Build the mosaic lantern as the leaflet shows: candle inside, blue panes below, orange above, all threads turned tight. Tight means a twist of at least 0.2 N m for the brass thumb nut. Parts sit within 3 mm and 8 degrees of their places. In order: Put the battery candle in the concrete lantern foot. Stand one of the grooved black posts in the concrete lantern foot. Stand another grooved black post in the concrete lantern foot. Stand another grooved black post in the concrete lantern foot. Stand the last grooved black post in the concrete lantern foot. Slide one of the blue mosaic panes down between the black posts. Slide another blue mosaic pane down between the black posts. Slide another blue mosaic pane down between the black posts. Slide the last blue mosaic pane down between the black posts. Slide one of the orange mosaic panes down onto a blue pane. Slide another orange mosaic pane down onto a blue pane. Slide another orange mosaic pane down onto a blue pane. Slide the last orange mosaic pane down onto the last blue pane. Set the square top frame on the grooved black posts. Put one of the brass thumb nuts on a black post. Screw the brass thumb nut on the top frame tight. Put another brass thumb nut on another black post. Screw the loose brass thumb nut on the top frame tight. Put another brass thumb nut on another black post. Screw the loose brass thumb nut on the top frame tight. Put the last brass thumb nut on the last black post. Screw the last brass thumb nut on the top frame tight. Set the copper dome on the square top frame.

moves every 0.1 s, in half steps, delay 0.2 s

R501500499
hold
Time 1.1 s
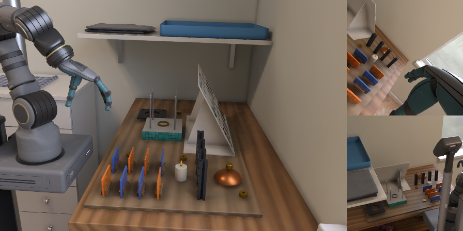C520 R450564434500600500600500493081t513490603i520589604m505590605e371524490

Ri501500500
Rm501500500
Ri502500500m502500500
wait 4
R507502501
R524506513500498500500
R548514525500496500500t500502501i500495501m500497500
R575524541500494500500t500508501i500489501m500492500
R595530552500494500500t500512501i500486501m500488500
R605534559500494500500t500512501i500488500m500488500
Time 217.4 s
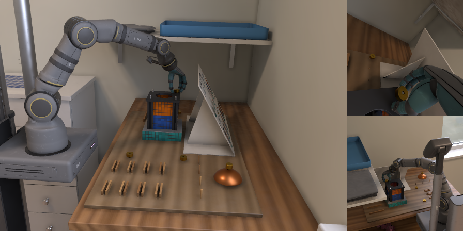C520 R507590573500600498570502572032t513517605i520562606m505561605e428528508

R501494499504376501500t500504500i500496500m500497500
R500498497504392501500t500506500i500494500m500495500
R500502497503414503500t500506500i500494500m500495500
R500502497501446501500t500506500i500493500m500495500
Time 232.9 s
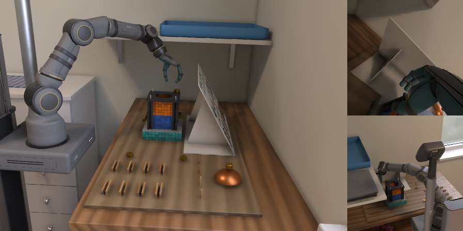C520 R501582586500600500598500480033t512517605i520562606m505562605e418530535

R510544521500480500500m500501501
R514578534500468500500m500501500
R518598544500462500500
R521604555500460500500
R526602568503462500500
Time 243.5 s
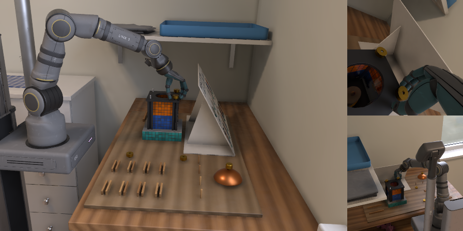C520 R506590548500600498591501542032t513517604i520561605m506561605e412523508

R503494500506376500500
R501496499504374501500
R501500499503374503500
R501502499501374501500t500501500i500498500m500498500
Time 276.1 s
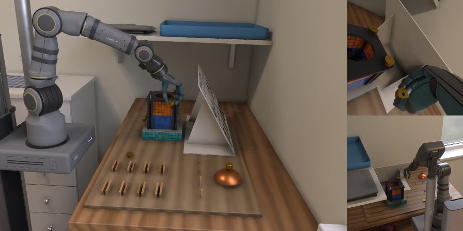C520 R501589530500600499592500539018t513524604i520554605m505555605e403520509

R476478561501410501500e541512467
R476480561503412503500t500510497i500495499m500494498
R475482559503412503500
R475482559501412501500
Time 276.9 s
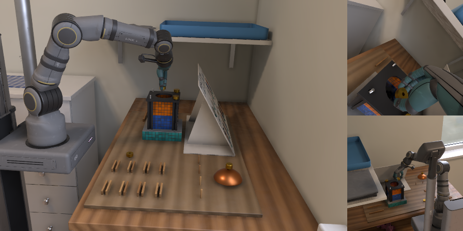C520 R491582554501600500502500600018t512524604i521553605m505555605e419526501

R475494559500412500500
R475500559500412500500
R476506558500416500500
R479518547500432500500
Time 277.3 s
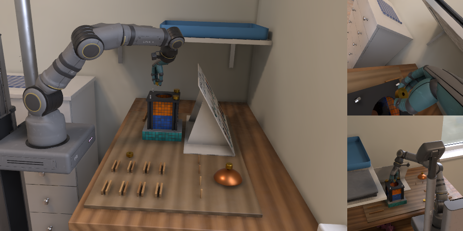C520 R487580565501600500448500585018t512524604i521553605m505555605e433535504

R484528533500450500500
R492522517500474500500
R497510506
R499500499500498500500
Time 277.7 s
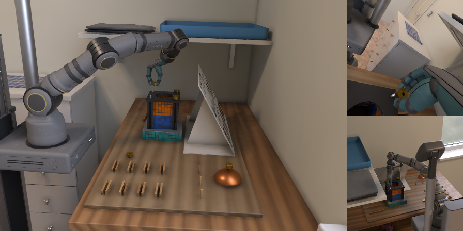C520 R483584573500600500418500557018t512524604i521553605m505555605e443545515

hold
hold
R496506499
R492512497
R492516497
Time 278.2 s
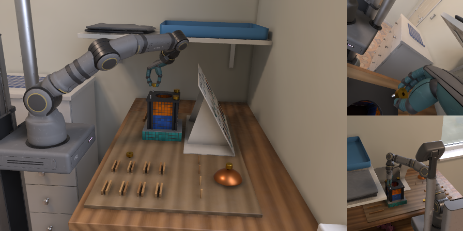C520 R483585574500600500416500555018t512524604i521553605m505555605e444546516

R497514497
R500508497
hold
hold
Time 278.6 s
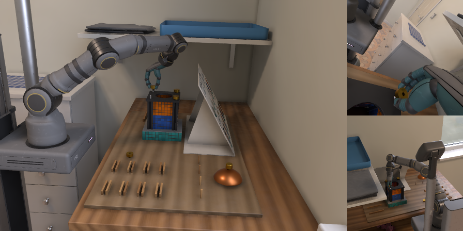C520 R482587574500600500416500555018t512524604i521553605m505555605e443545515

hold
R501504499
R501510499
hold
R500504497500506500500
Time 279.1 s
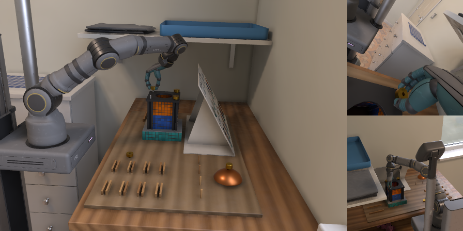C520 R482588573500600500416500555018t512524604i521553605m505555605e443545515

R500500497500526500500
R499498499500554500500
R500498500500584500500
R500498500500606500500
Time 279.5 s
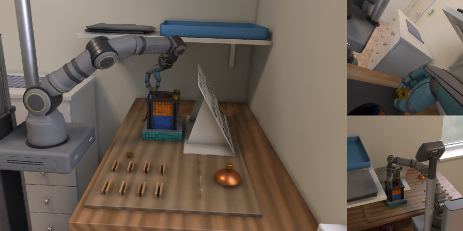C520 R482589573500600500422500563018t512524604i521553605m505555605e442544513

R500498500500618500500
R500498500500620500500
R500500500500620500500
R501500499501620499500t502510498
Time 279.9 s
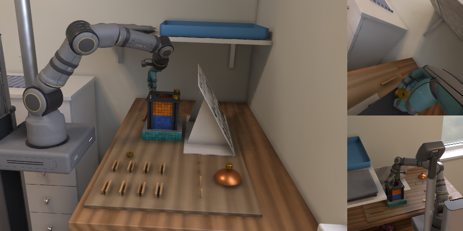C520 R481589574500600499478501598018t512524604i521553605m505555605e429532505

R501500499501618499500
R501500499500612500500
R501500499500602500500
R501500499500594500500i498494498
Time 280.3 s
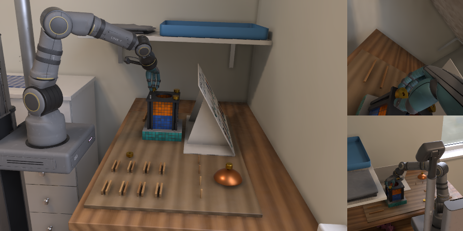C520 R481590574500600500553500585018t512524604i521553605m505556605e408521511

R501500499500588500500
R501500499499590501500
R501500499497594500500
R501500499499602499500
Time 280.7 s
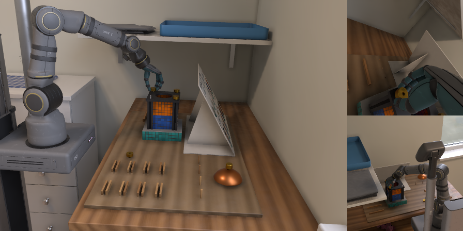C520 R481590574499600501592501540018t512524604i520554605m505556605e399520515

R503500497497610497500
R503498497499608499500
R503500497497594500500
R501500496497566500500t501505499i499497499m500497499
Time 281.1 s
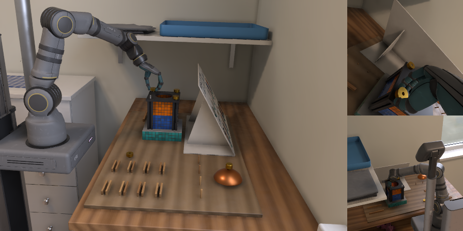C520 R482589574499600501597501475018t513524604i520554605m505556605e407521517

Rt500501500i500501500m500501500
R500498494499494499500t500499500
R500498494500458500500t500499500i500502500m500502500
R500498494500426500500t500499500i500502500m500503500
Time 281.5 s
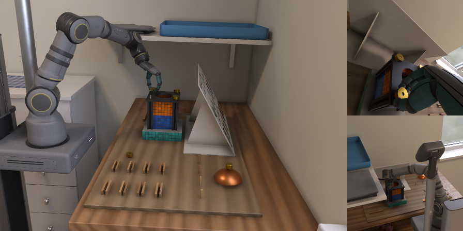C520 R482589574500600500581500441020t513523605i520555605m505556605e417526523

R500498497500400500500t499498499i500503500m500504500
R499500499500390500500t499495499i500506500m500505500
R500500500500394500500i500505500m500503500
R501498499503402500500t500497500
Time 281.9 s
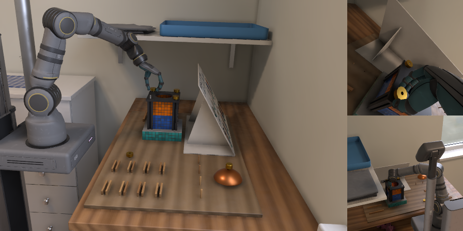C520 R482589574499600500599501486026t513521605i520558605m505560605e408522518

R503496497503408500500
R504496496501410499500
R504498499501408499500
R503498500501400499500
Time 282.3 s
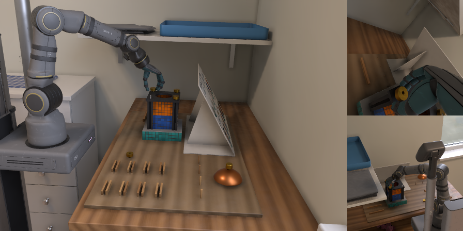C520 R481589574499600500588501547033t512517604i520562605m505562605e399520515

R503498500503390500500e578518459
R501498501501380499500
R501498499503376500500
R500498500503376500500
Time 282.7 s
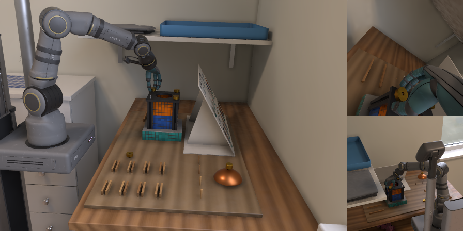C520 R482589574500600499541501591033t513517604i520562605m505562605e407521511

R500500497500376500500
R501500499500376500500
R501502499500378500500t500503500i500497500m500498500
R500502497500396500500t500505500i500494500m500495500
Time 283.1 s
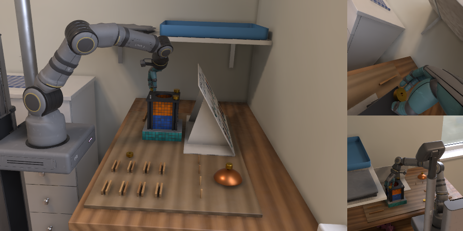C520 R482589574501600500463500593033t513517604i520562605m505562605e429532505

R500502497499418501500t500505500
R499500499497448500500t500504500i500494500m500495500
R499498499499474499500t500504500i500494500m500495500
R499498499500490500500t500499500i500498500m500495500
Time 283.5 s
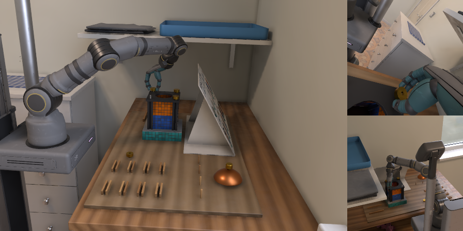C520 R482589574500600501415499552023t513521604i520557606m505557605e444546514

R500498497500498500500m500495500
Rt500504499i499496499m500499499
Rt501510498i499494498m500498498
Rt501512497i499493498m500496497
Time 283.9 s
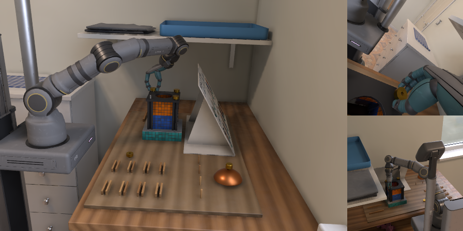C520 R482589574500600500411500546022t513520605i520555606m505554606e445549517

R500498497500504500500t501509498i499494498m500496498
R500498497500524500500
R500498497500550500500
R500496497500582500500
R500496497500604500500t501509498i499493499m500495499
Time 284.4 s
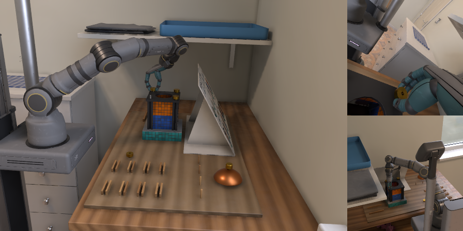C520 R482590574500600500413500550019t513523604i520554605m505554605e444548516

R499496499501618499500i499493498m500495498
R499498499501622499500t501510498
R501498499503622500500
R503498497501622501500
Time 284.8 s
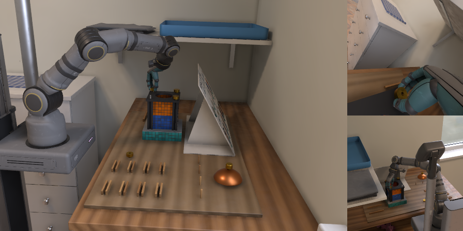C520 R482589574500600499457501590019t512523604i520553606m505555605e433535506

R503498497500620500500
R501498496500620500500t502507498i499497499m500496499
R501498496500610500500i499496499
R501498496500600500500i499495499
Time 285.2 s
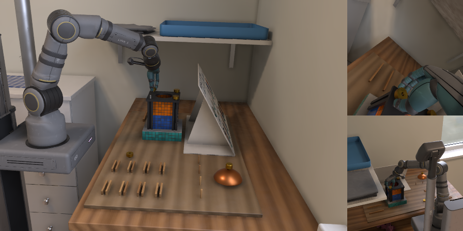C520 R482590574499600500534501594019t512523604i520553605m506555605e412523509

R500498497500592500500t502508498i499493498m499494498
R501498499500588500500t501509498
R500500497499588499500
R501498499499596499500
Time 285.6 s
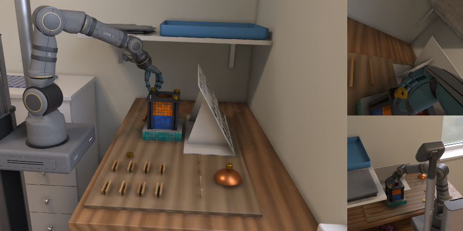C520 R482589574499600500585501552019t513523604i521554606m506555605e400520515

R501498499499608499500
R503498497499608499500
R501498496499596499500
R501498496499566499500t501504499i499497499m500497499
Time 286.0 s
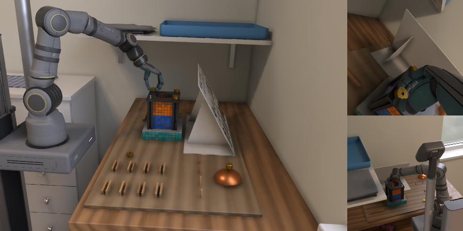C520 R482589574499600501600501494018t513524604i521554606m505555605e405521516

Rt500501500i500501500m500501500
R500498497497494500500t500499500
R500500497499460501500t500499500i500502500m500502500
R500500497500430500500t500499500i500503500m500503500
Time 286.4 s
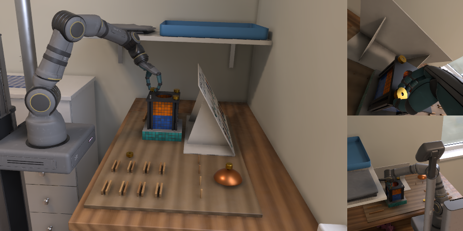C520 R482589574500600501587500450020t513522604i521554605m505555605e415525521

R500500497501404501500t500498500i500503500m500504500
R500500497501394501500t500495500i500506500m500505500
R501498499500398500500t500496500
R501498499501404499500i499503500
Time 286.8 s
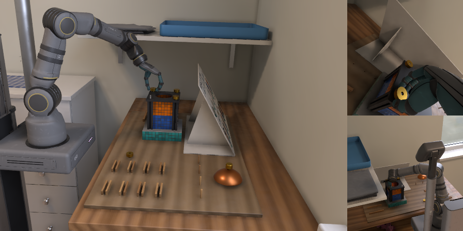C520 R482590574499600500599501486025t513521604i521557606m505558605e407521517

R501498499501410499500
R503498497501412499500
R504498499501408499500
R503498500503398500500e564512465
